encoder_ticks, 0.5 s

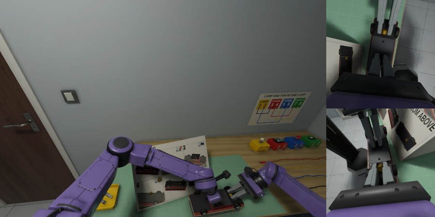R joints 81 26 72 49 116 101 -145, 552 -129 86, -41 63 -66, 83 55 0, 16. L joints 86 22 76 99 51 61 12, 502 -56 93, 29 -35 -89, -84 -55 -6, 11. Torso joints 737. Base. Camera 130 40 721, 79 38 -47, 43 -90 0
2975,2347,2862,2601,3364,3199,395,16,3025,2297,2915,3175,2633,2743,2180,11,737,0,0,2048

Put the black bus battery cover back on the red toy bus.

2970,2343,2859,2594,3362,3195,393,0,3020,2295,2912,3171,2636,2741,2177,0,736,0,0,2048
